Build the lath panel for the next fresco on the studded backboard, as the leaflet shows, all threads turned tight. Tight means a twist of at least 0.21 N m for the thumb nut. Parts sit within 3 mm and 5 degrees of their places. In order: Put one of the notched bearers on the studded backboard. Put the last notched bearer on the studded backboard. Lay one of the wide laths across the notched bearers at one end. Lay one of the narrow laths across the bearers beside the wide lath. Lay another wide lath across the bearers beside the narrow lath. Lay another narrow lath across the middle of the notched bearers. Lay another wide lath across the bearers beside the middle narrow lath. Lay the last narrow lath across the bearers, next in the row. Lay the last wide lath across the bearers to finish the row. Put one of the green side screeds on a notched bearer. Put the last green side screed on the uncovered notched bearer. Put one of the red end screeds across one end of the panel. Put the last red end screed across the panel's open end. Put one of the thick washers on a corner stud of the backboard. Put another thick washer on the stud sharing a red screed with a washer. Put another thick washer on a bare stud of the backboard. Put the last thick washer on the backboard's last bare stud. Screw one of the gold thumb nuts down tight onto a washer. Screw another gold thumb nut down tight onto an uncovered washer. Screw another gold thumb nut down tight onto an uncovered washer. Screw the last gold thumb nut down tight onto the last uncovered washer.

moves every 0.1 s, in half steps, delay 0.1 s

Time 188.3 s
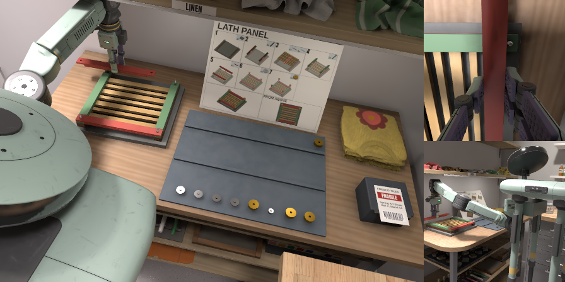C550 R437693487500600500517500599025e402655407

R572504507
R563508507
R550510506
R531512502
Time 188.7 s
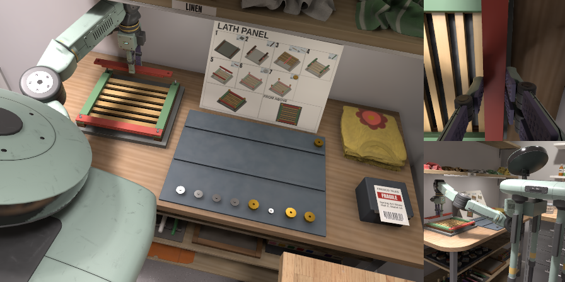C550 R451694488500600500517500599025e410655411

R515514500
R504510500
hold
hold
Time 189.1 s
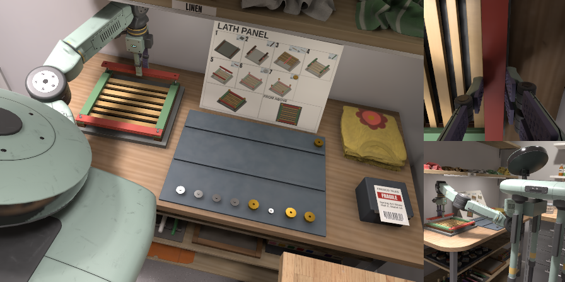C550 R456697489500600500517500599025e412656413

R500500500
R500502500
R500504500
R500508500
R500510500
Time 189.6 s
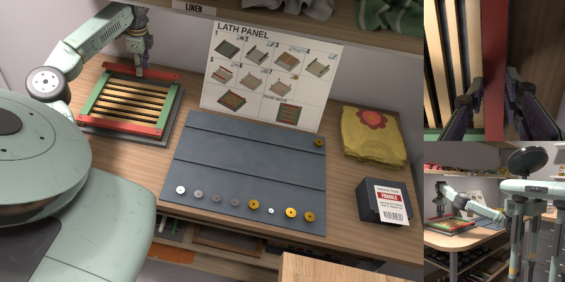C550 R456697489500600500517500599025e412656413

R499512498
R499510498
R500510500
R500510500
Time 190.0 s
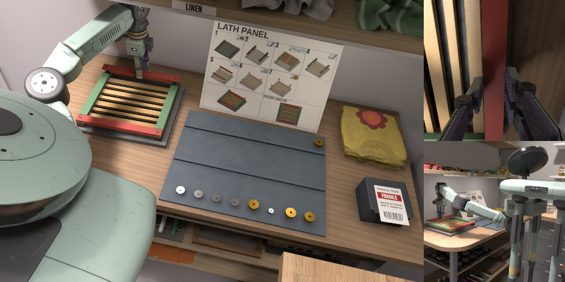C550 R456700489500600500517500599025e411657413

R500512500
R500510500
R500510500
R500512500e498512505
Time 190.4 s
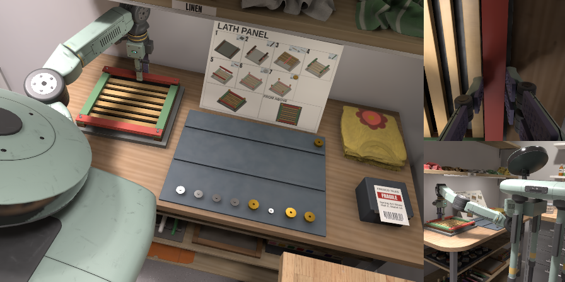C550 R456703489500600500517500599025e410659413

R500512500
R500514500
R500500500
hold
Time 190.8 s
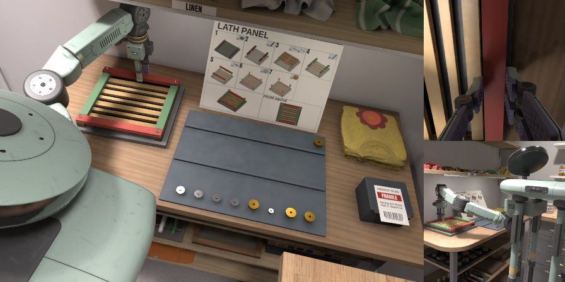C550 R456703489500600501517499599025e409660413

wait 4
R501502502
R501504502
R503504501
hold
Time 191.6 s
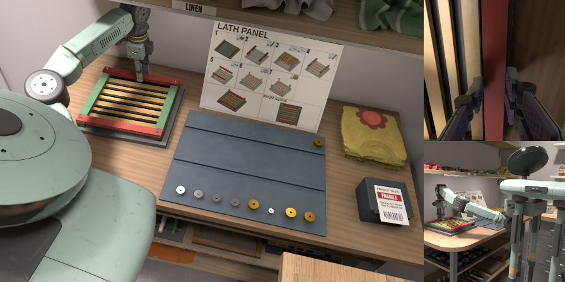C550 R456703489500600500517500599025e410660413

R502504499
hold
hold
R497500499
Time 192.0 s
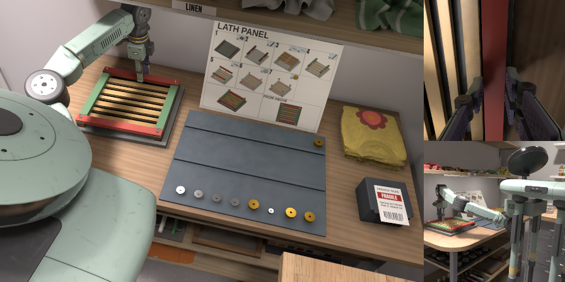C550 R456704489500600500517500599025e410660413

hold
R498500501
hold
R499500503
R501500502
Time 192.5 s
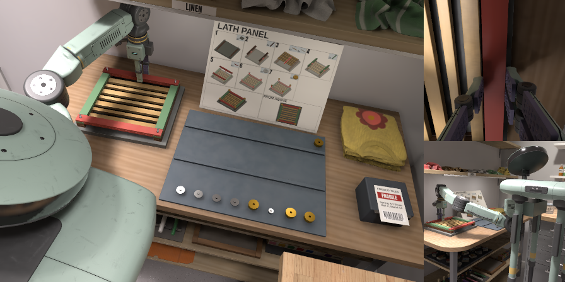C550 R456704489500600500517500599025e409660413

hold
R502502499
R502506499
R500510500
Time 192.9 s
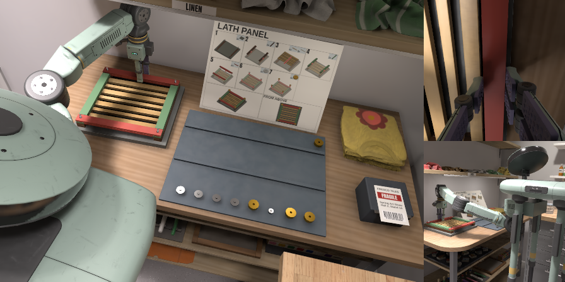C550 R456704489500600500517500599025e409660413

R498510501
hold
hold
R499504498500500500510
R500502500500500500508
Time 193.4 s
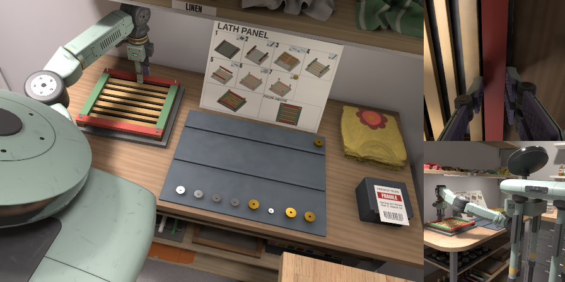C550 R456705489500600500517500599025e409661413

hold
R500498500
hold
hold
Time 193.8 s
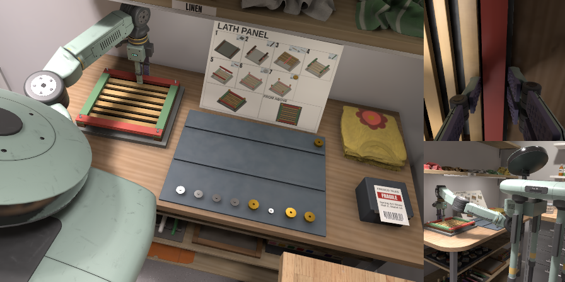C550 R456705489500600500517500599034e409661413

hold
hold
R500486500
R501468497
R507452484500504500500
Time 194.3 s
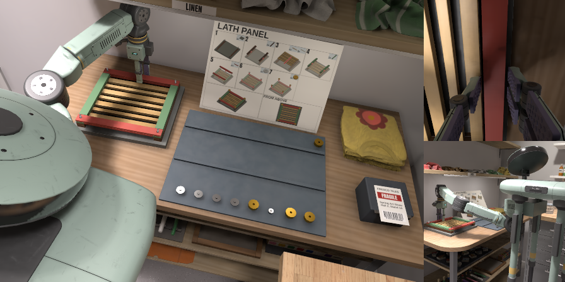C550 R456703489500600500517500599034e409660413

R512448467500510500504
R522458437500518500500
R531474412500524500500
R535488399500526500500
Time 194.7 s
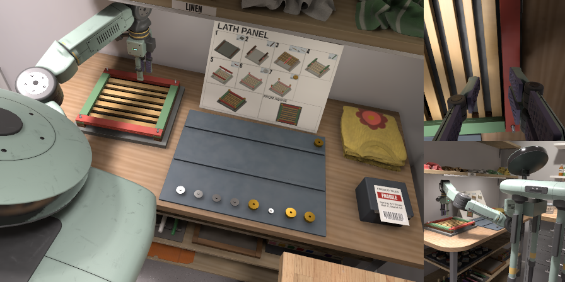C550 R461693476500600501528499596038e405654408

R539496393498530501500
R539500393498532501500
R540502391497534499500
R540502391497534499500
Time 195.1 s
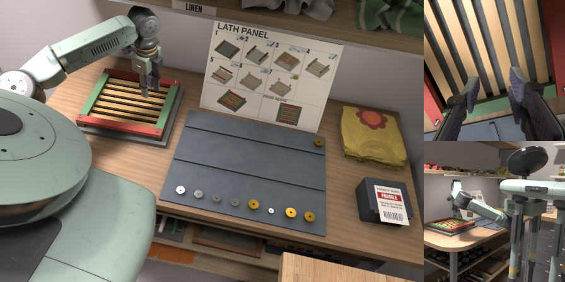C550 R468693456500600501547499588038e399651403

R540500391497536499500
R540500393497536499500e489504494
R540500391497536499500e496506500
R540502391498536501500
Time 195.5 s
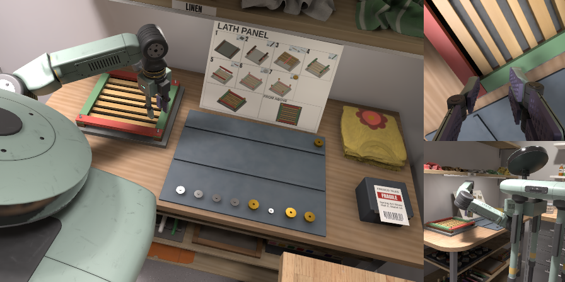C550 R476693434500600501568499573038e395651399

R541502388498536501500
R541500390497536499500
R540500391497536499500
R540500393497534499500
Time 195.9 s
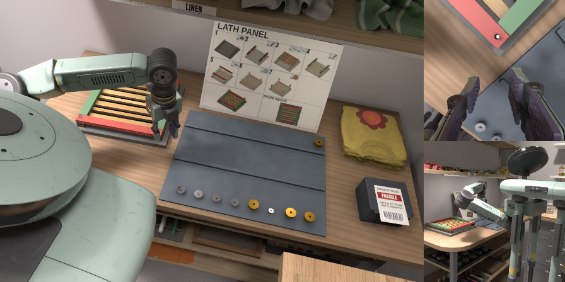C550 R485693410500600501585499553038e396649399

R540500393497532499500e545506536
R539504395497528499500e556518548
R537510405497526499500e557506539
R530516421497520499500e550492523
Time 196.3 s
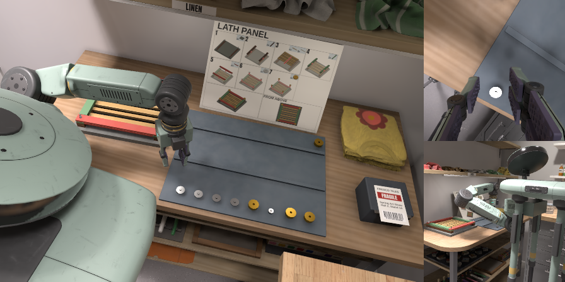C550 R493693388500600501594499533038e404649405

R523522439498516501500e546506529
R515524462497510499500e539524532
R509522479497508499500e526528526
R505512491e512518514
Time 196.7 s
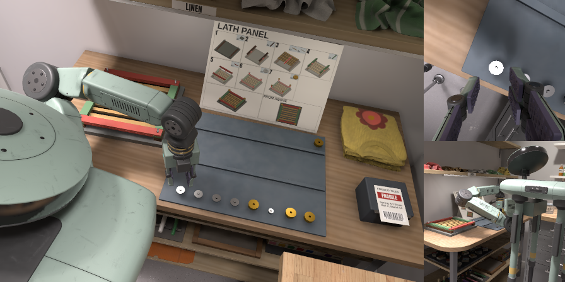C550 R497698377500600501597500523038e414650411

R501504497
R500500500
hold
R500502500500500500496
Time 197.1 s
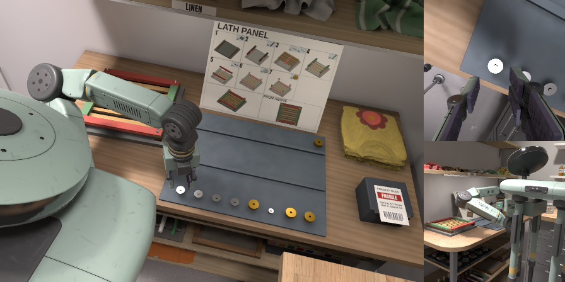C550 R497699376500600500598500521038e416652413

R500514504
R499530509
R500544511
R499550509
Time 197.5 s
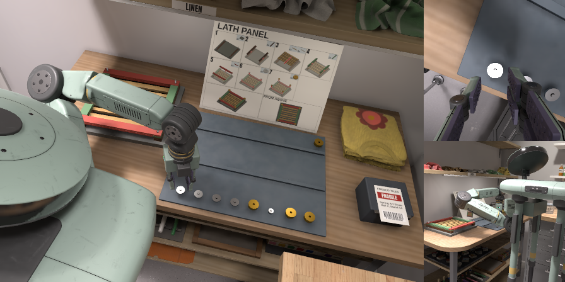C550 R497705378500600500598500521034e415655414

R500542504
R500528500
R500514500
hold
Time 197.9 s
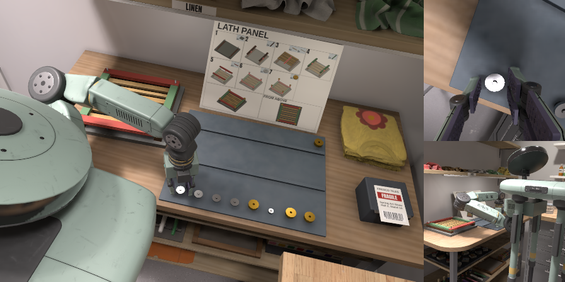C550 R497711378500600500598500521034e415657414

hold
hold
R500500500500500500480
hold
hold
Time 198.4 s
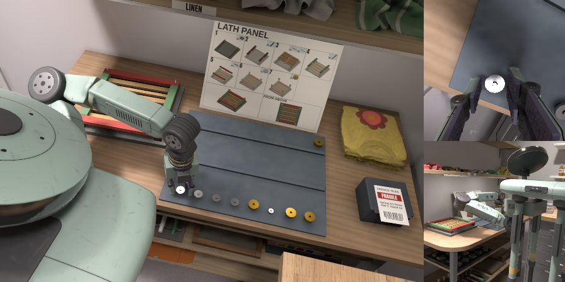C550 R497711378500600500598500521026e414657414

hold
hold
hold
hold
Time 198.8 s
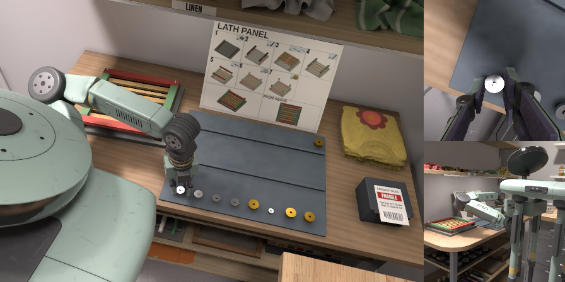C550 R497711378500600500598500521023e414657414

hold
R500484500
R500468500e502494499
R499452503e500490496
R496442510e494488492
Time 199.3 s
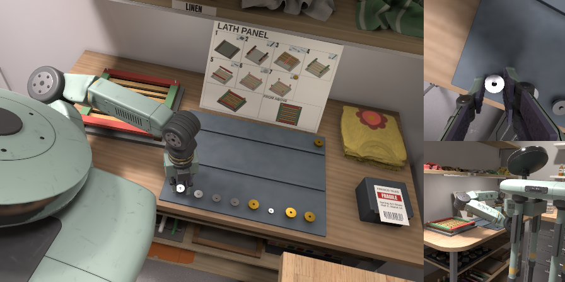C550 R497708378500600500598500521023e414656414

R485436532e480496489
R475438556
R465458579
R460482592e448518478
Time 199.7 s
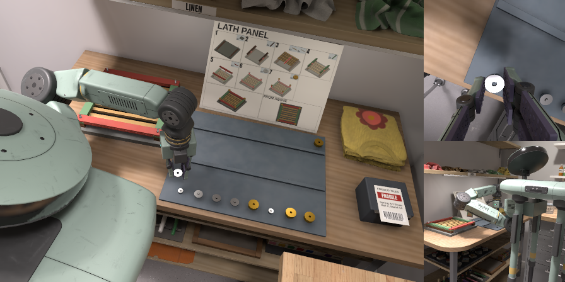C550 R494695385501600500598499521023e410656412

R457496600e442510470
R457500600e446496464
R460502592e458490465
R463504584
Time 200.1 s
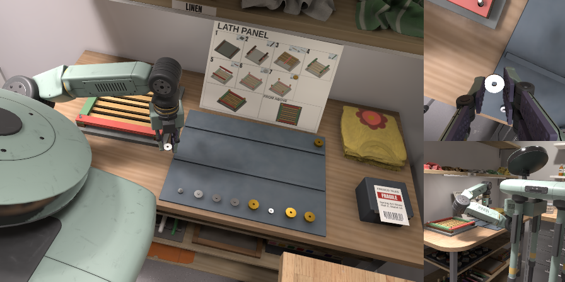C550 R485692405501600499598500521023e399658406

R468508569
R475512556e485502489
R486516534e489488485
R493518516e492486486
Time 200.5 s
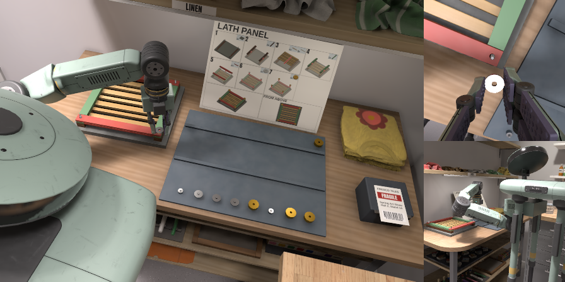C550 R478694420500600500598500521023e394659403

Re494492492
hold
R500500500
hold
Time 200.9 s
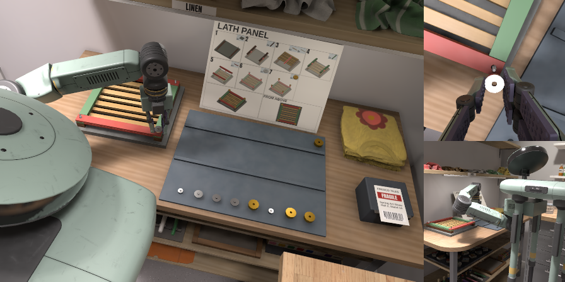C550 R478696422500600500598500521023e392657401

hold
R500502504
R497504510
R498504512
R497502510
R497502510
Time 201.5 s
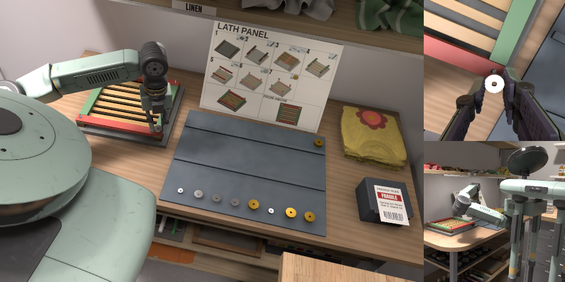C550 R477697424500600500598500521023e393658401

R497506508
R498510505
R500510500
R500510500
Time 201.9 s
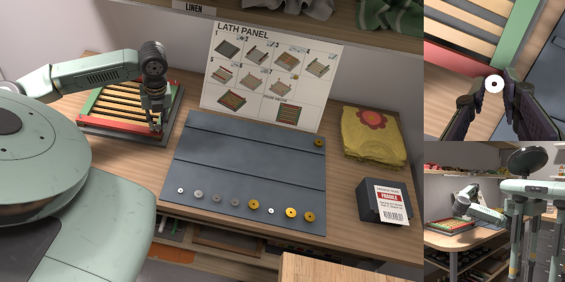C550 R477698425500600500598500521023e392659401

R500512500
R500512500
R500510500
R500510500
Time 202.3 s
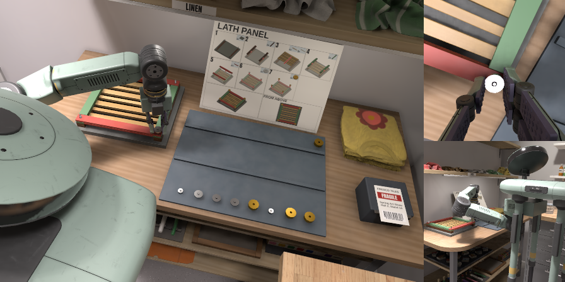C550 R477701425500600500598500521023e392660401

R500512500
R500512500
hold
R500500500
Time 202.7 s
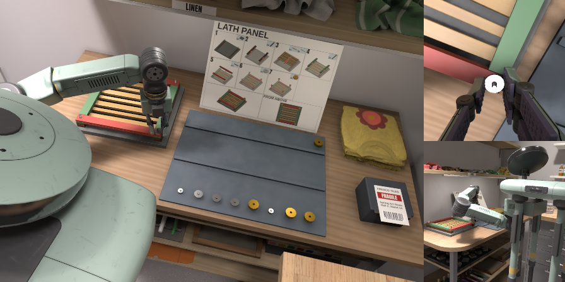C550 R477702425500600501598500521023e392660402

hold
hold
hold
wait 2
R500500500500500500510
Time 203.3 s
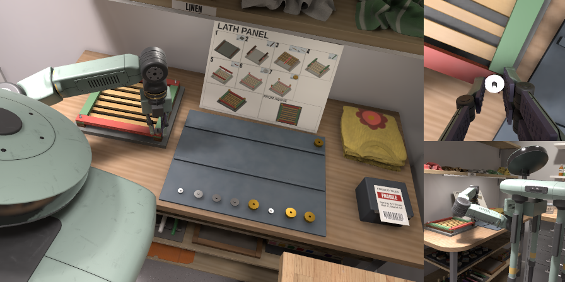C550 R477702425500600500598500521023e392660402

R500500500500500500507
hold
hold
hold
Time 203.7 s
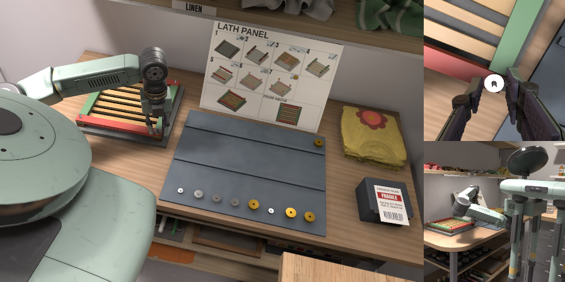C550 R477702425500600500598500521030e392660402

hold
R500488500
R501474497
R509462485
R520460470500500500508
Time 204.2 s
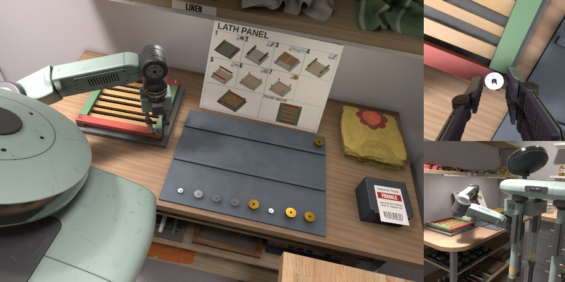C550 R477699425500600500598500521030e393658401

R533470450
R544480432
R552492420
R554498415
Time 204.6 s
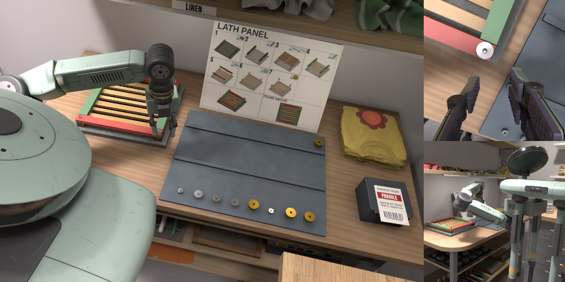C550 R483693415500600501598500521038e396653402

R557500412e552486526
R557500412e561498538
R557502412e572504544
R555502417e579502541
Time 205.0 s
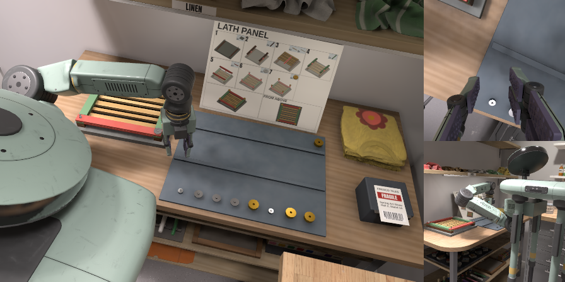C550 R495693397500600501598500521038e407648406

R552506420e584510541
R544510432e575506530
R534518445e559500517
R526522459e547506515
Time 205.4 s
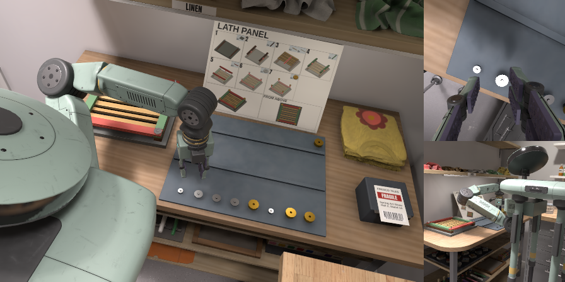C550 R506694380500600501598500521038e424649414

R517522473e535520518
R509520485e525524518
Re511516511
R502504499
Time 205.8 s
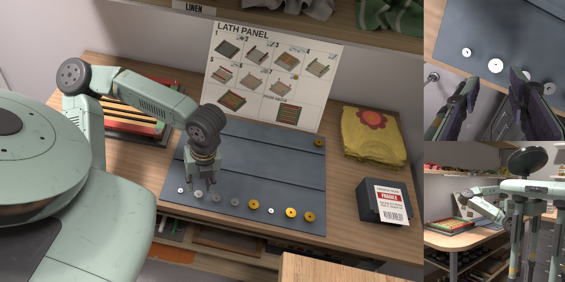C550 R510699373500600500598500521038e433652418

hold
hold
R500514504500500500496
R499530509
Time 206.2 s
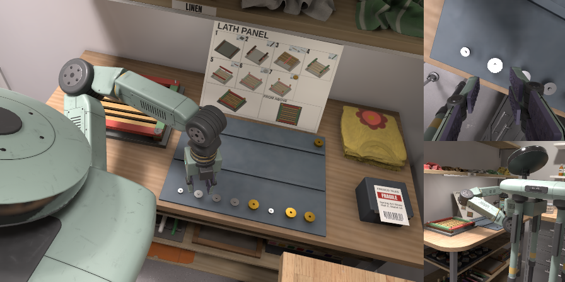C550 R510699373500600500598500521038e433652418

R498544512
R497548510
R500544504
R501528502
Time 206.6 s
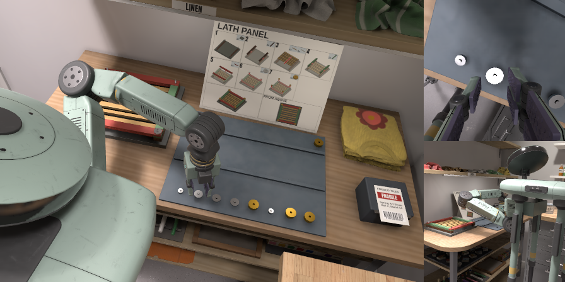C550 R510707375500600500598500521034e432655419

R500514500
hold
hold
hold
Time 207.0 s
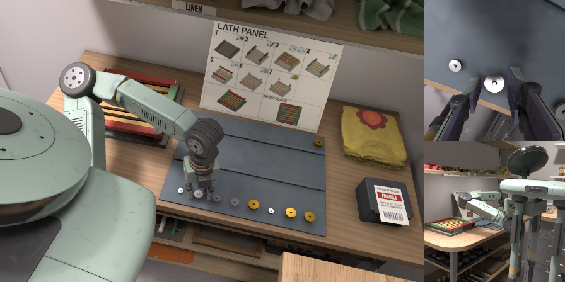C550 R510711376500600500598500521034e432657420

R500500500500500500480
hold
hold
hold
R500498500
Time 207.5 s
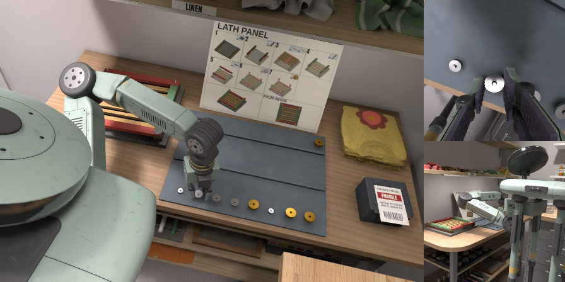C550 R510711376500600500598500521023e432657420

hold
hold
hold
R500486500
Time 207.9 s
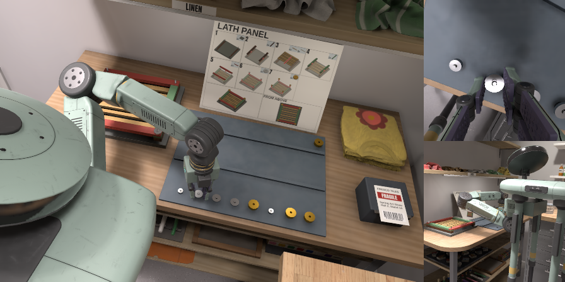C550 R510711376500600500598500521023e432657420

R498468501e501496497
R498448505
R492436512
R477434533
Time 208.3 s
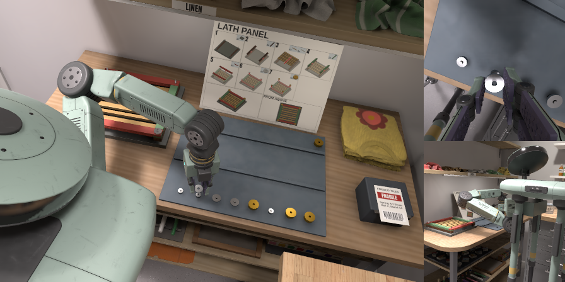C550 R509701377500600500598500521023e430654418

R460442555
R445464577e430532492
R436486587e417530482
R428498588e403514464
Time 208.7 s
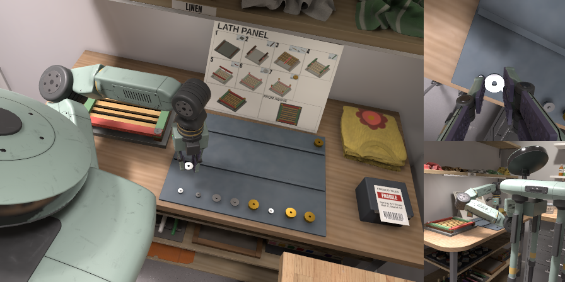C550 R500693389501600500598499521023e420657417

R422500584e400494446
R416502573e399488433
R407502564e403492427
R400500552e409494420
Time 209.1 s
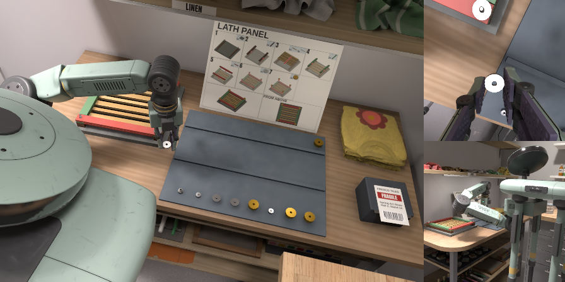C550 R483693406501600500598499521023e399658406

R395500545e418504421
R394500541e427500416
R392502542e435492410
R393500539e446494416
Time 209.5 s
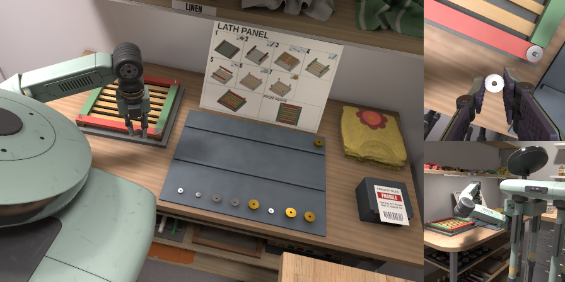C550 R461693416501600500598499521023e381659389

R395500539e457494420
R395500539e467496429
R397500538e472504442
R401502538e479494444
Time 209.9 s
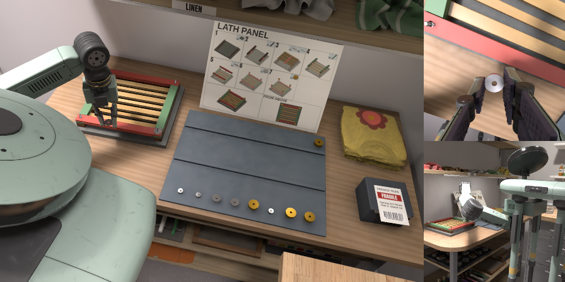C550 R435693425501600500598499521023e369658369

R410502534e486492456
R425504528e489504474
R441510524
R465516514
